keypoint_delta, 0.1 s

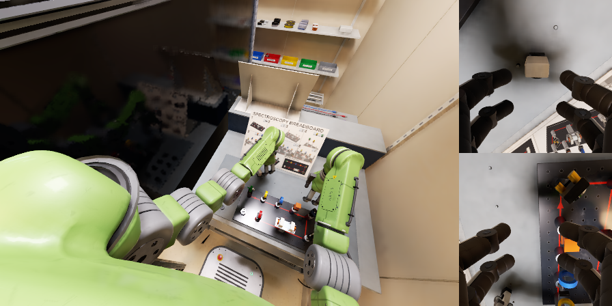R 358 648 270, 0 100 0, -41 0 -91, 47, tips 19 -32 147, 18 31 147, -18 31 146, -18 -31 147. L 191 737 457, 0 100 0, -35 0 93, 47, tips 18 31 146, 18 -31 147, -18 -31 146, -18 31 146. Base. Camera 819, 0 79 61, 100 0 0

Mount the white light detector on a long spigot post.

R500500501502501503499501495t500500500i500501500m500500500r500500500 L500502500502500496499500505t500500500i500502499m500501500r500499500 B500500500
